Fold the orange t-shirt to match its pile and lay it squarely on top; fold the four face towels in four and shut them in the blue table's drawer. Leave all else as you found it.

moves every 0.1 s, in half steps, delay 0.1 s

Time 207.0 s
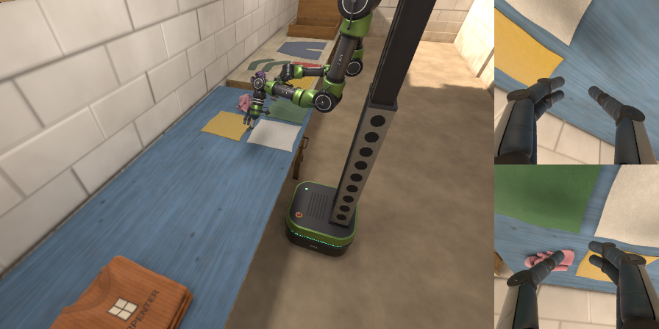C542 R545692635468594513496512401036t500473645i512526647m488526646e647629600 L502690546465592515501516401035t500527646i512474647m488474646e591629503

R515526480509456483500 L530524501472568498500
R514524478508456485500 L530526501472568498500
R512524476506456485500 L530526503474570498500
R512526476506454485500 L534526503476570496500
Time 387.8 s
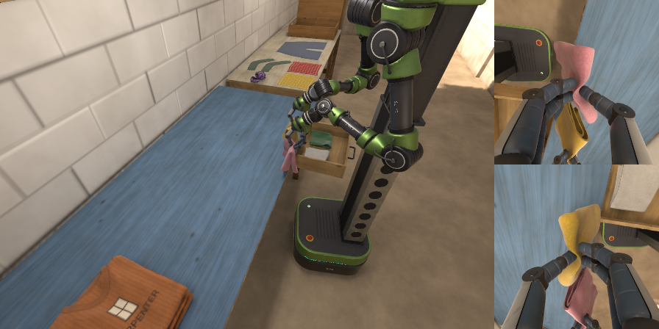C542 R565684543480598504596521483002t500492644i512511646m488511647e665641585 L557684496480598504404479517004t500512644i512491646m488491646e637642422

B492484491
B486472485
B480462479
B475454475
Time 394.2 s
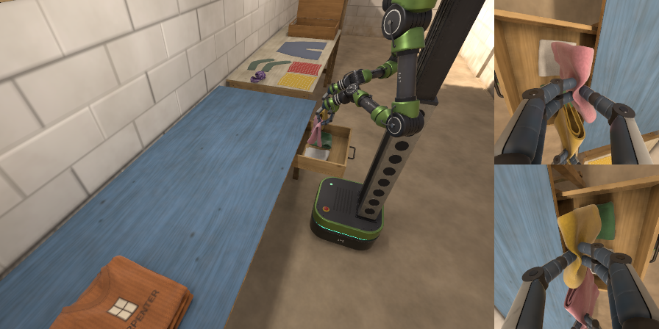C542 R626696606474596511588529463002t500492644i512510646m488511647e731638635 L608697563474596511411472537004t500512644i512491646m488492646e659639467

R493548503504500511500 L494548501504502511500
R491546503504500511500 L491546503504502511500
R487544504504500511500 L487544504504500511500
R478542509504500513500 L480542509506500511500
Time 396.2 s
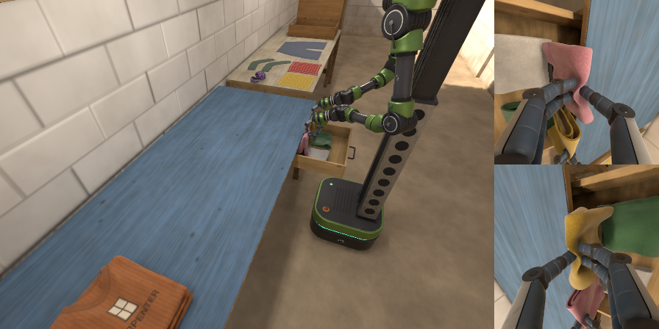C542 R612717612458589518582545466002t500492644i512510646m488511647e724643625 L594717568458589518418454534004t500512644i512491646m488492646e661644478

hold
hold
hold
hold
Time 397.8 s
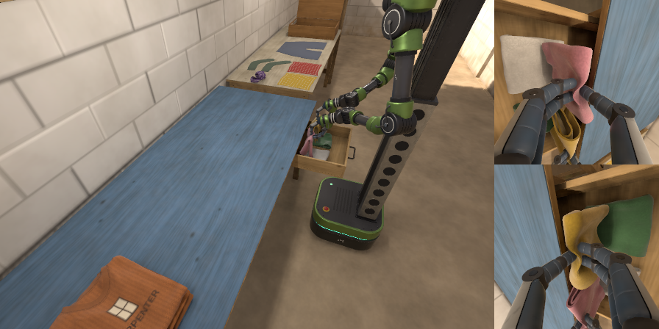C542 R620720609458589518582546466002t500492644i512510646m488511647e724642633 L602720565458589518418454534004t500512644i512491646m488492646e656642473

R526528490 L526526490
R528524488 L528522490
R530522489 L530522489
R534520487 L532520487
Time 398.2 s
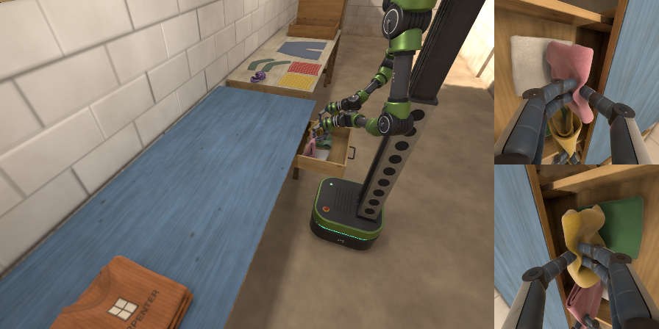C542 R624725607458589518582546466002t500492644i512510646m488511647e722641637 L606725563458589518418454534004t500512644i512491646m488492646e651642472

R534520487 L533520485
R535520485 L533520485
R532520487 L533520485
R530522487 L530522487
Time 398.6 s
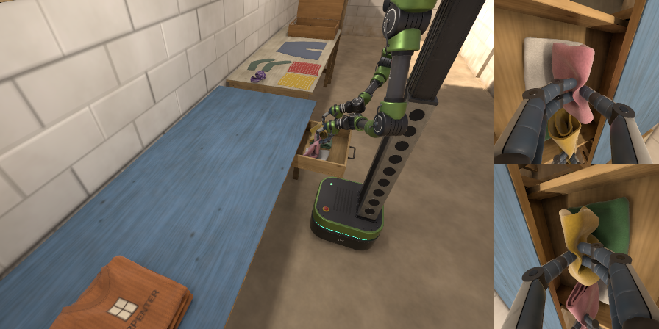C542 R630728605458589518582546466002t500492644i512510646m488511647e718641643 L612728561458589518418454534004t500512644i512491646m488492646e645642471

R526524488 L528526488
R524528488 L526528490
R524528490 L524528492
R517520493 L517520493
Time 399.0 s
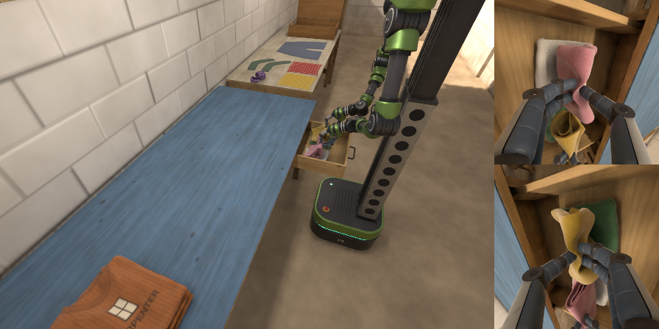C542 R635732603458589518582546466002t500492644i512510646m488511647e712642645 L617732559458589518418454534004t500512644i512491646m488492646e640642473

R509512497
hold
L500502500
hold
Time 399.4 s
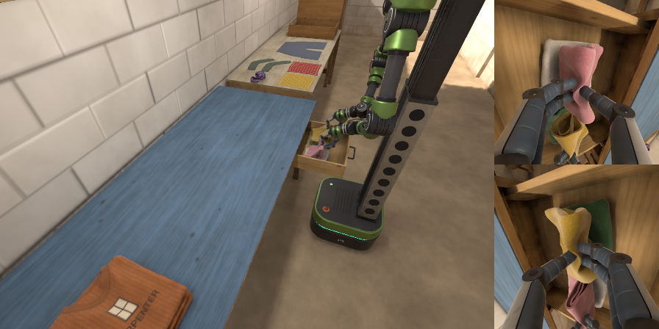C542 R636734602458589518582546466002t500492644i512510646m488511647e711642646 L618734558458589518418454534004t500512644i512491646m488492646e639643474

hold
R509506495 L509506497
R520510491 L519512493
R524516490 L526516490
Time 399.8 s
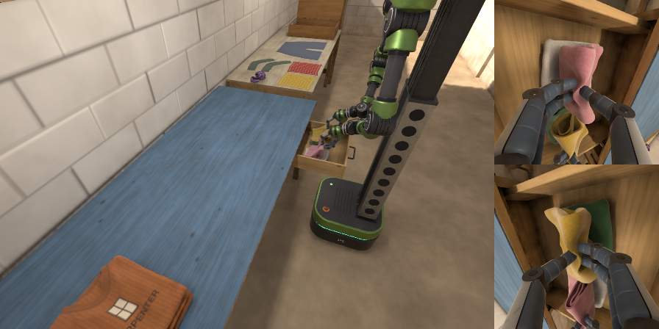C542 R637734602458589518582545466002t500492644i512510646m488511647e709642646 L619734558458589518418454534004t500512644i512491646m488492646e637643475

R524518490 L524518490
R522520491 L522518491
R522520491 L520520491
R519520493 L518522491498500500500
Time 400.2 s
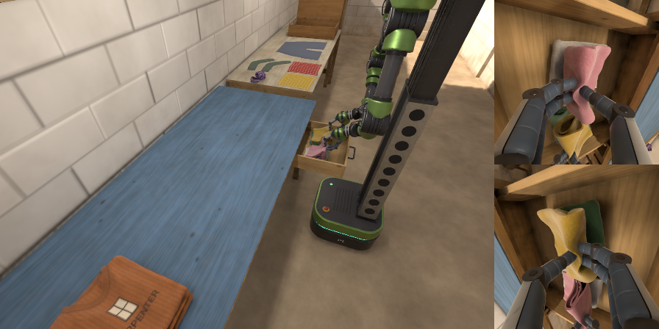C542 R641737600458589518582546466002t500492644i512510646m488511647e704643647 L623737556458589518418454534004t500512644i512491646m488492646e633643478

R517524493 L517524493
R515526494 L515526494
R513530494 L513528496
R511528496 L511530496
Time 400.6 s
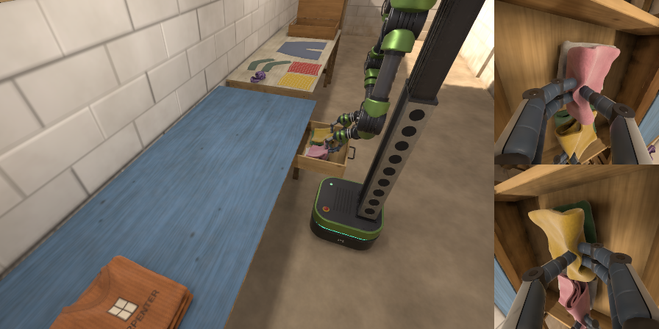C542 R644741599458589518582546466002t500492644i512510646m488511647e700644646 L626741555458589517418455534004t500512644i512491646m488492646e632644482

R509528495 L509528497
R506526499 L509526497
R505524497 L505524497
R502518498 L502518498
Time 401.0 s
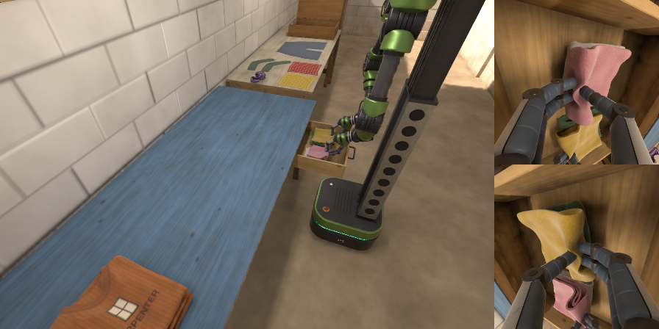C542 R645745599458589518582546466002t500492644i512510646m488511647e697645643 L627745555458589517418455534004t500512644i512491646m488492646e633646485

L502510500
hold
hold
hold
R500500500t500510495i500492497m500490496 L500500500t500490496i500507497m500507497
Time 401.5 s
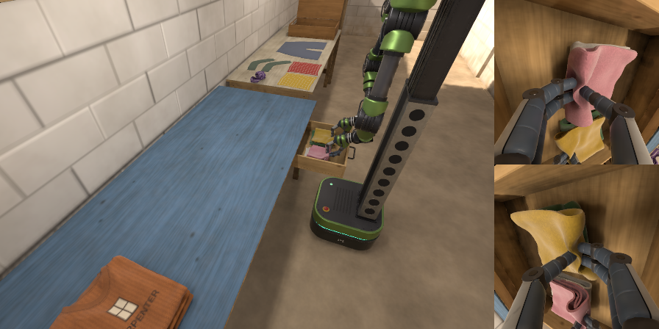C542 R646747598458589518582545466002t500492644i512510646m488511647e697645642 L627747554458589517418455534004t500512644i512491646m488492646e633646486

R502498500t500498499i500503499m500501498 Lt500501499i500496500m500496500
R502498498t500483501i500515501m500513500 L502498498t500513501i500484501m500484501
R502498498t500479501i500518501m500518500 L502498498t500517501i500481501m500481501
R502498498t500480501i500516500m500517500 L502498498t500516501i500483500m500483500
R502498500t500491500i500508500m500509500 L500498500t500508500i500491500m500491500
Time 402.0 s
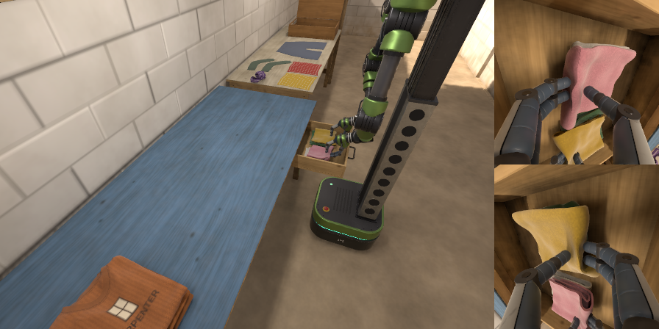C542 R646746598458589518582545466032t500475645i512524647m488524647e697645643 L628746554458589517418455534032t500525645i512476647m488477647e632646485

R502498500m500503500 L502498500i500497500
R502496500 L502496500
R502490498498500498500 L502488498500500498500
R502482498 L502480498
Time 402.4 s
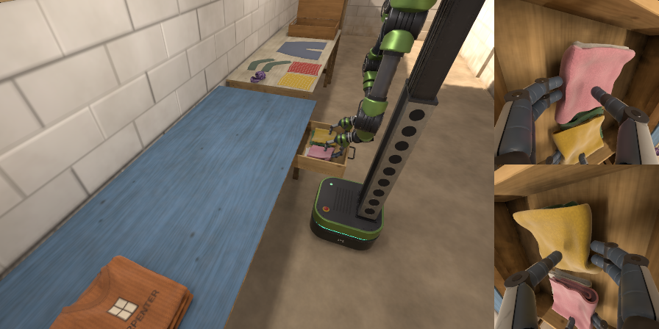C542 R646745598458589518582546466043t500469645i512529647m488529647e697645644 L628745554458589517418455534042t500530645i512471647m488471647e632645485

R502476498499500496500 L502476498499500496500
R504474499499500496500 L504474499
R504474499499500496500 L504474499499500496500
R504474499 L504474499499500496500
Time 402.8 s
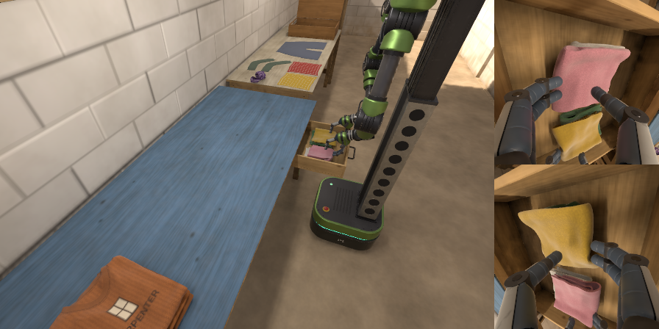C542 R647741598460590517583543465043t500469645i512529647m488529647e698643647 L628741554460590517417457535042t500530645i512471647m488471647e630644481

R503474496498500498500 L503474496
R502472498499500496500 L502472498499500496500
R489462504495500491500 L491464505497500491500
R476452510494500487500 L478454511494500487500
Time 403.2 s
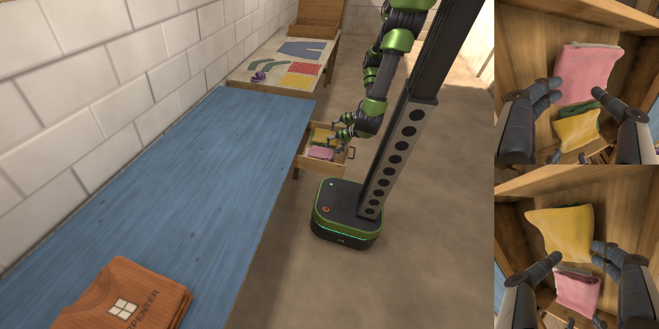C542 R647736598462591516584541465043t500469645i512529647m488529647e701642651 L629736554462591516416459535042t500530645i512471647m488471647e629642477

R467444515494500485500 L467444515494500485500
R465440515494500485500 L463440514494500485500
R463440514494500485500 L463440514494500485500
R461440516494500487500 L461440514494500485500
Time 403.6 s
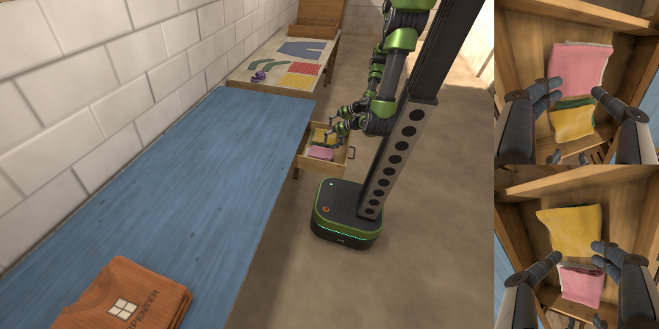C542 R642726600472595513588531463043t500469645i512529647m488529647e717639649 L624726556471595512412469536042t500530645i512471647m488471647e640640467

R461440516494500487500 L461440516494500487500
R463442516494500487500 L463442514496500487500
R474460512 L474460510497500491500
hold
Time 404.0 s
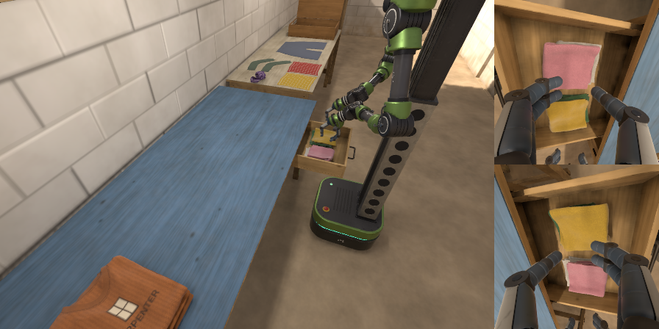C542 R636716602480598509590522462043t500469645i512529647m488529647e728638640 L618716559480598509410478537042t500530645i512471647m488471647e653639466

R496496501 L496496501
hold
hold
R495498491503500509500t500504500i500496500m500496500 L483498477500490498500
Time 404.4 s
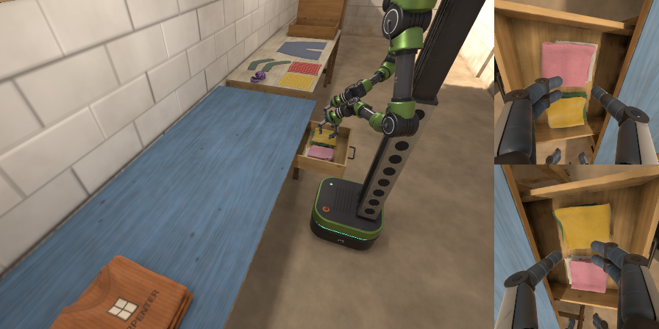C542 R635714603481598509590521462043t500469645i512529647m488529647e728638640 L617714559481598508410479537042t500530645i512471647m488471647e654639466

R489492482507500519500t500505500i500495500m500495500 L465492454503478496500
R482486473510498526500 L449488435505470497500
R480484471511500530500t500503499i500497499m500497499 L446486433507468497500
R478484470511500530500t500501500i500499500m500499500 L446486431505468497500
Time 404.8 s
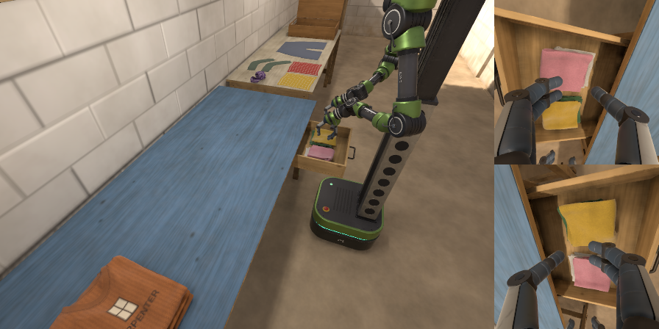C542 R632712600471595512588532464034t500474645i512525647m488525647e721639645 L611712551482598508405480526042t500530645i512471647m488471647e665636464

R480486473513500530500t500503499i500497499m500497499 L446486431505468497500
R480484473512500528500t500506499i500495499m500495499 L446484431505468497500
R480484473512500528500t500499500i500501500m500501500 L444484431504466499500
R480486473512500528500t500498501i500502501m500502501 L444484432504466499500
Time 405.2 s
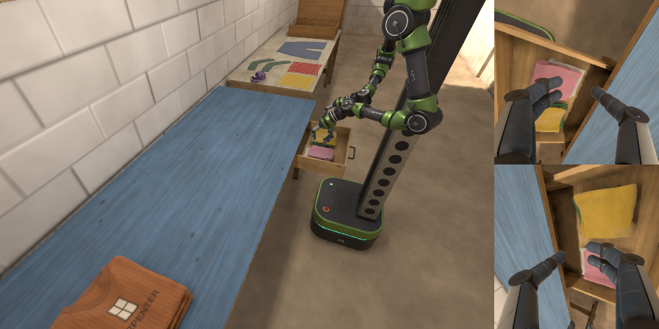C542 R629709595454587519580550467026t500478644i512521646m488521646e712641646 L601709539483598507402483507042t500530645i512471647m488471647e683635472

R478486472512500528500 L444486431505466497500
R480486473514500528500 L444486432505468497500
R480486473512500528500 L444486431505468497500
R480486473511500530500 L444486431504468499500
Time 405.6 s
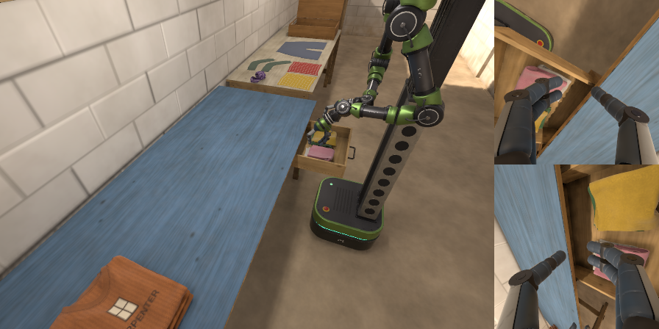C542 R625706591440576525570565471032t500475645i512524647m488524647e705644643 L592707528484598507402485486042t500530645i512471647m488471647e693636489

R480486475512500528500 L450486433505470497500
R485490479 L465490454502478498500
R493496491505500509500 L481496477
hold
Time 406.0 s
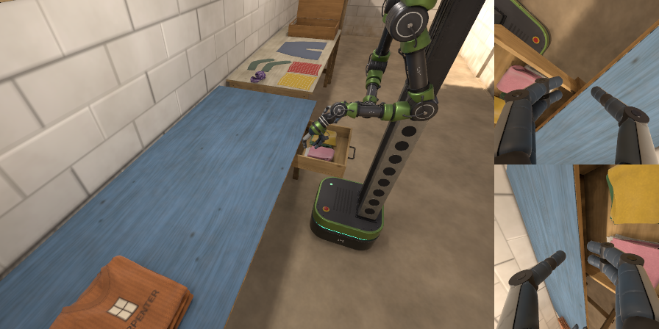C542 R621703587430565529560576475032t500475645i512524647m488524647e701646638 L584704518484598507405487470042t500530645i512471647m488471647e692639501

hold
R500502500
hold
hold
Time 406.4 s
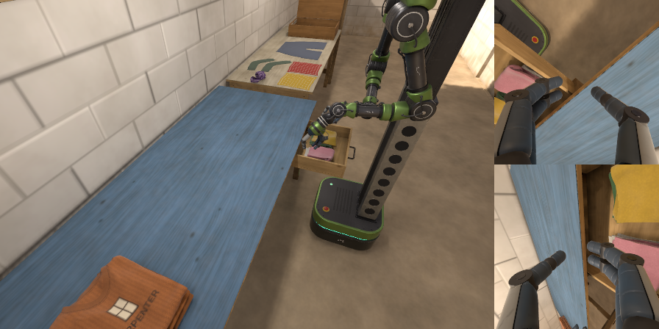C542 R621703587429564530560576475032t500475645i512524647m488524647e701646638 L583704517484598507406487470042t500530645i512471647m488471647e692639501

hold
R498504500
hold
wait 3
B493500500
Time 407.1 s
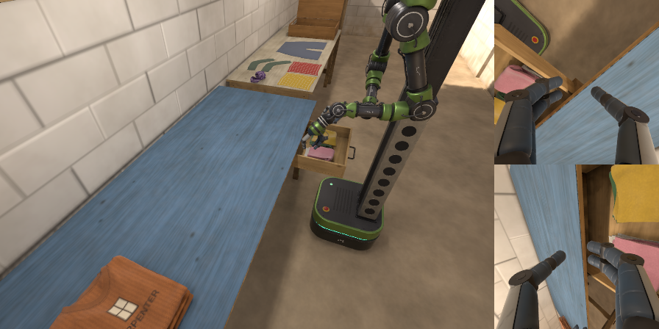C542 R621703587430564530560576475032t500475645i512524647m488524647e701646638 L583704517484598507406487470042t500530645i512471647m488471647e692639500

B482501500
B469503500
B457504500
B447504499
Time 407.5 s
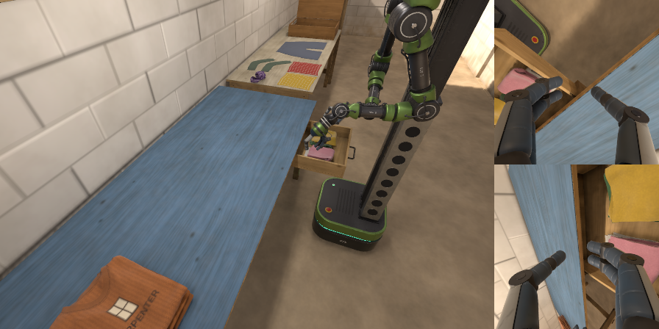C542 R628703583430565530560576475032t500475645i512524647m488524647e711646633 L590704514484599506406487470042t500530645i512471647m488471647e702639495

B440504499
B436505500
B434505500
B436505500
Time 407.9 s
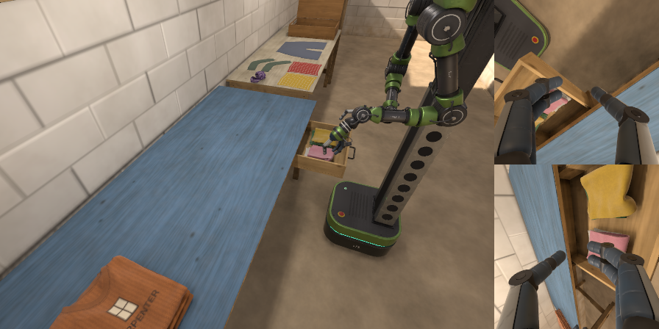C542 R651703571430564530560576475032t500475645i512524647m488524647e735646621 L614704502484599507406487470042t500530645i512471647m488471647e725639483

B440505499
L500502500 B446504500
B455503500
B466502500
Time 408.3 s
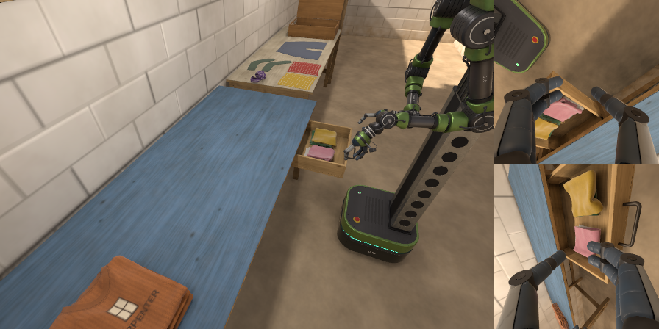C542 R673703560429564530559577475032t500475645i512524647m488524647e756646611 L636704491484598507406487470042t500530645i512471647m488471647e746639473

B479502499
hold
hold
hold
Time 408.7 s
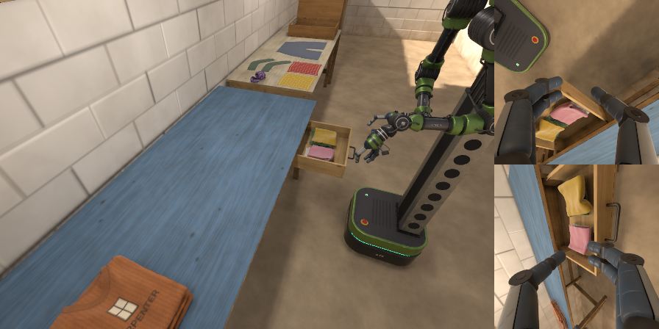C542 R680703557429564530559577475032t500475645i512524647m488524647e760646608 L643704487484598507406486470042t500530645i512471647m488471647e751639471

hold
hold
R502502502t500499500i500501500m500501500 L500502500t500501500i500499500m500499500
R485510520499500496500t500492500i500508500m500508500 L486506512500504502500t500509500i500490500m500490500
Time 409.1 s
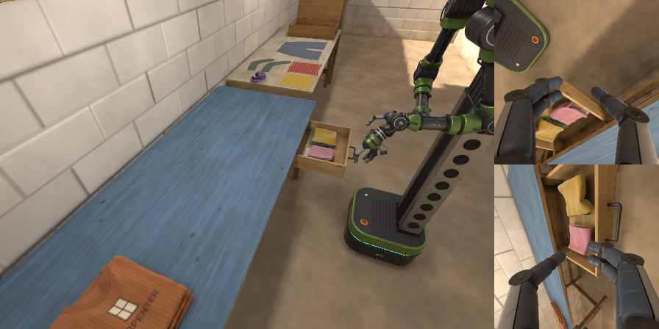C542 R680703557430564530559576475032t500475645i512524647m488524647e760646608 L642704488484598507406487470042t500531645i512471647m488471647e750639471

R466518539496500489500 L468512523500510502500t500518500i500482500m500482500
R455524554494500487500 L459514532498514502500t500524500i500475500m500476500
R453526557494500485500 L454514535497514504500t500525500i500475500m500474500
R453526557494500487500 L456516534497514504500i500482499
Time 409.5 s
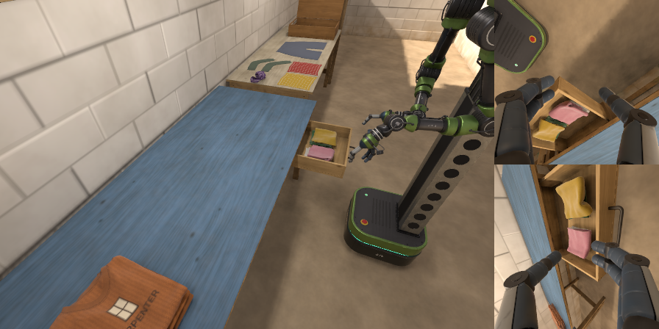C542 R674706563434569528564572473047t500468645i512531647m488532647e768645607 L637706492484598507404486475083t500551646i512451647m488451647e744642470

R453526557494498485500 L456516534499514504500
R453526557494498487500 L454516533500514502500m500497499
R452526559492498485500 L454516535500514502500
R450526559492500487500 L454516535497514504500t500501500i500499500
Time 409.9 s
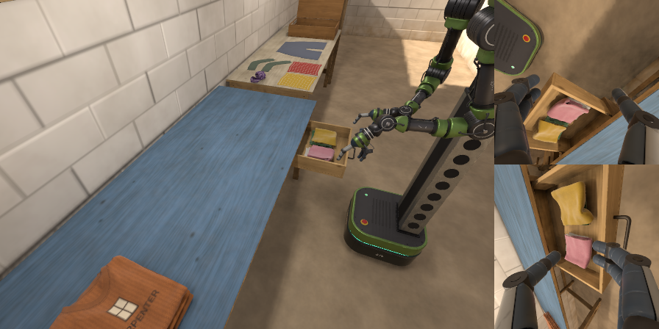C542 R666710573440576525570565471048t500467645i512532647m488532647e775645600 L629708498482598507403484484109t500563645i512438646m488437647e736645471

R450526559494500487500 L456516536497514504500
R451526557494500487500 L456516534497514504500
R453528555494500485500 L456516536499514504500
R464540549494500487500 L458520538500514502500
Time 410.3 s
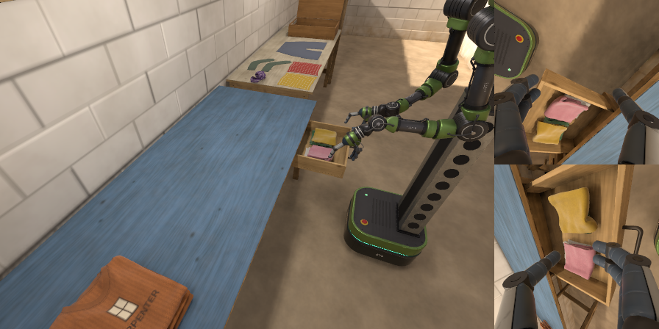C542 R658715583447582522576557468048t500467645i512532647m488532647e775646590 L621711504481598507402482492110t500564645i512437646m488437646e728648473

R474552538496500489500 L461524542500514502500
R483562532496500489500 L465528545498514502500
R485564528498500490500 L467530545498514502500
R487566528496500489500 L467530545498514502500
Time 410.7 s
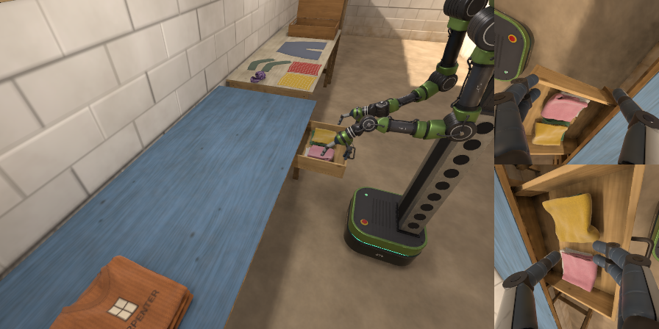C542 R653724590453586519580551467048t500467645i512532647m488532647e769648585 L614715511481598508402481501110t500564645i512437646m488437646e720649475

R485566528496500489500 L465530545498514502500
R485564528496500489500 L465528545498514502500
R486562526498500490500 L467528541498512502500
R491544517497500493500 L477520531
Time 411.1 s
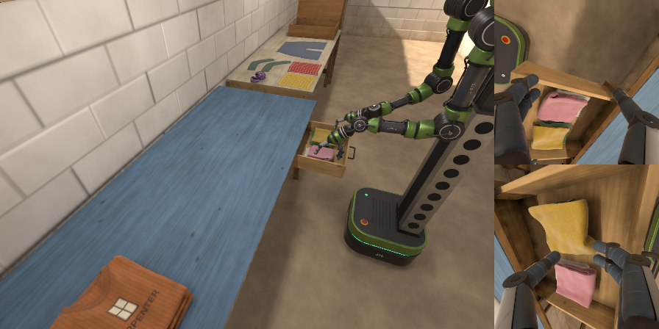C542 R650735595459590517583545466048t500467645i512532647m488532647e761650583 L608720519481598508402480509110t500564645i512437646m488437646e711650478

L490510515500504500500
hold
R502500500
hold
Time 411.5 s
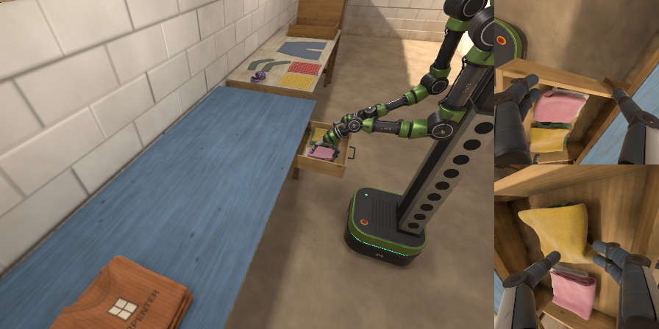C542 R650739596461591516584542465048t500467645i512532647m488532647e759650582 L606721522481598508403480512110t500564645i512437646m488437646e709650479

hold
hold
L500502500
L500502500
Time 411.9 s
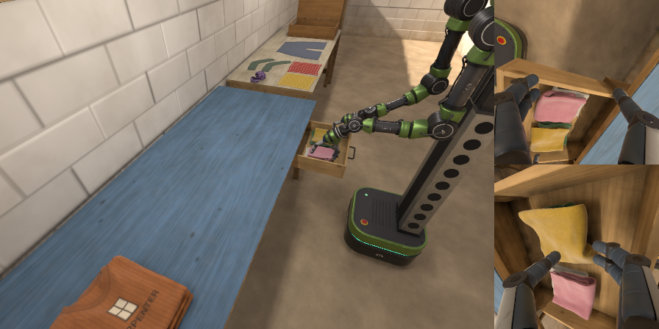C542 R650739597461591516584542465048t500467645i512532647m488532647e759650582 L606721522481598508403480512110t500564645i512437646m488437646e709650479

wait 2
R498512502
R494522501
R491530503
R491532503
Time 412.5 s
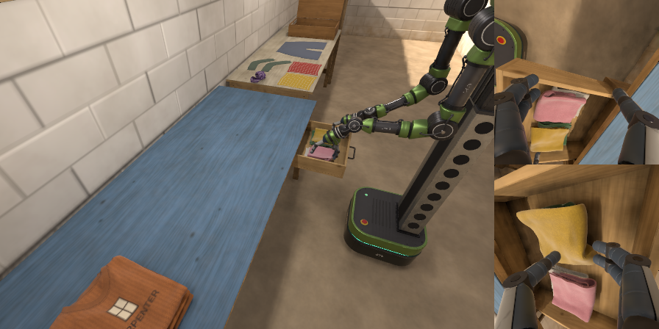C542 R649742597461591516584542465048t500467645i512532647m488532647e756650582 L606721522481598508403480512110t500564645i512437646m488437646e709650479

R493534505
R493532505
R493528503
R494522501
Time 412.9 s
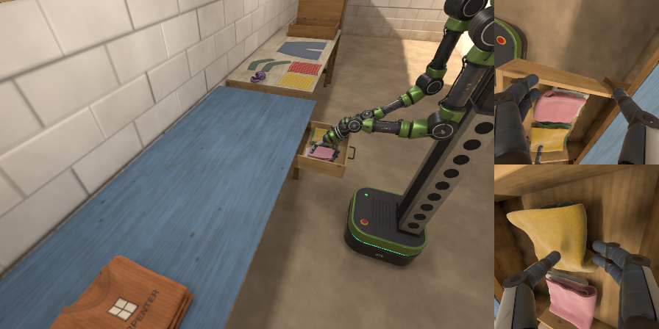C542 R647747598461591516584542465048t500467645i512532647m488532647e751650582 L606721522481598508403480512110t500564645i512437646m488437646e709650479

R496520501
R496518501
R495518503
R498516502
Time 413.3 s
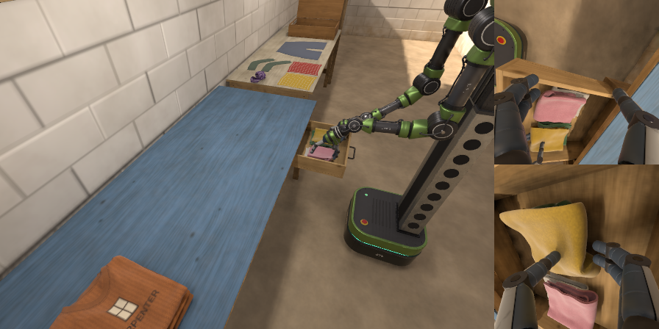C542 R646750598461591516584542465048t500467645i512532647m488532647e748650582 L606721522481598508403480512110t500564645i512437646m488437646e709650479

R498512502
hold
hold
hold
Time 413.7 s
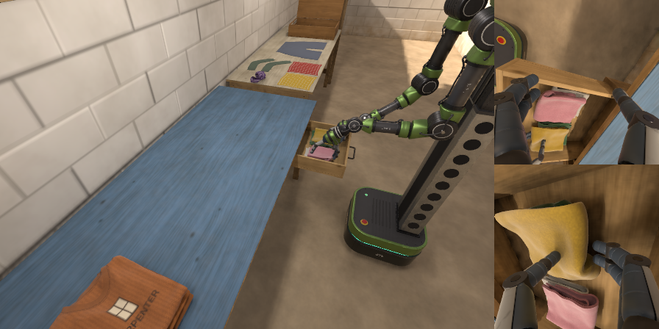C542 R646751598461591516584542465048t500467645i512532647m488532647e746650582 L606721522481598508403480512110t500564645i512437646m488437646e709650479

hold
hold
hold
R502502500
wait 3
Rt500505500i500495500m500495500
hold
Rt500505500i500495500m500495500
Rt500505500i500495500m500495500
Rt500505500i500495500m500495500
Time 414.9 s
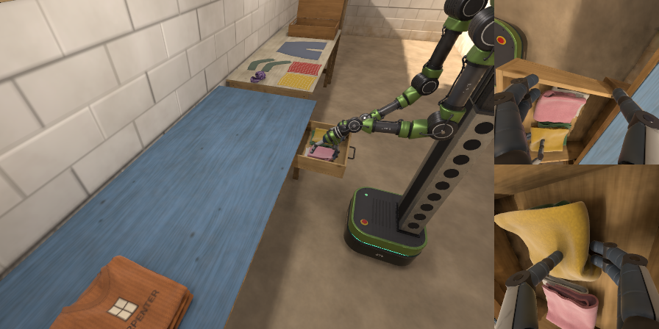C542 R646751598461591516584542465038t500472645i512527647m488527647e746650582 L606721522481598508403480512110t500564645i512437646m488437646e709650479

Rt500505500i500495500m500495500
Rt500505500i500495500m500495500
Rt500505500i500495500m500495500
Rt500505500i500495500m500495500
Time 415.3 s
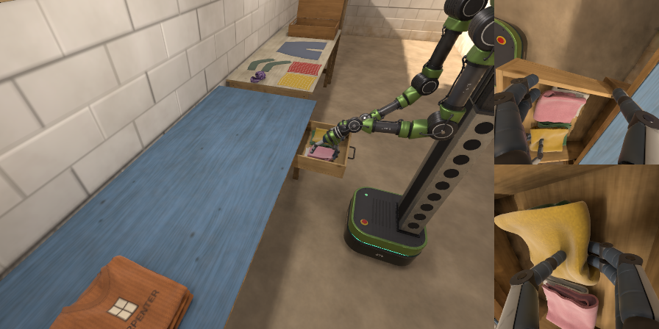C542 R646751598461591516584542465027t500477646i512521647m488522647e746650582 L606721522481598508403480512110t500564645i512437646m488437646e709650479

Rt500505500i500494500m500494500
Rt500506500i500494500m500494500
Rt500506500i500494500m500494500
Rt500506499i500494499m500493499
